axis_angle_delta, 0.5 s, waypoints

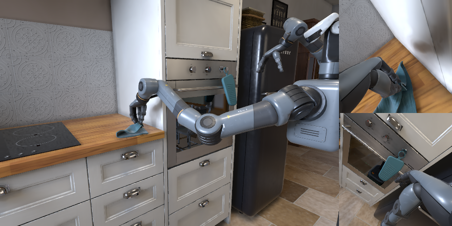R 343 -131 1216, 0 0 -100, 100 0 0, 96, tips 17 -13 122, 29 106 123, 6 107 125, -18 107 121. L 694 480 967, 9 -3 -100, -100 -4 -9, 0, tips 16 -37 124, 24 -53 126, 6 -54 124, -13 -48 121. Camera -194 946 1201, 79 -58 -19, -60 -80 -1

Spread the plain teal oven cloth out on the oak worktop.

right position: 0.0 0.0 0.0
left position: 4.7 4.2 3.5; rotation: 0.11 -0.72 0.68 12.3; gripper: 0.0; thumb: 0.2 -1.3 -0.4; index: -0.1 0.8 -0.3; middle: 0.0 0.3 -0.1; ring: 0.0 0.0 0.0
